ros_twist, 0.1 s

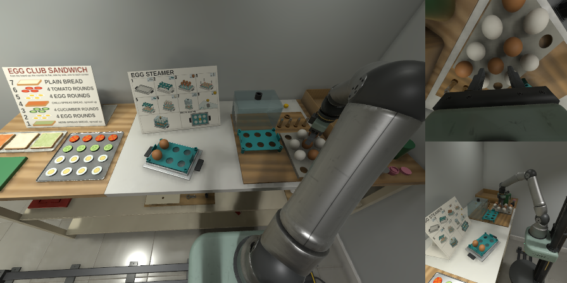R 475 -310 87, 1 0 -100, -71 71 0, 51. Base. Head -2 49. Camera 9 147 626, 65 -3 -76, -4 -100 0

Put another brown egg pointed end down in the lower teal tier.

twist: {linear: {x: -0.001, y: 0.001, z: -0.081}, angular: {x: 0.00, y: 0.00, z: 0.00}}
gripper: {position: 0.051}
cmd_vel: {linear: {x: 0.000, y: 0.000}, angular: {z: 0.00}}
head: {pan: 0.00, tilt: 0.00}
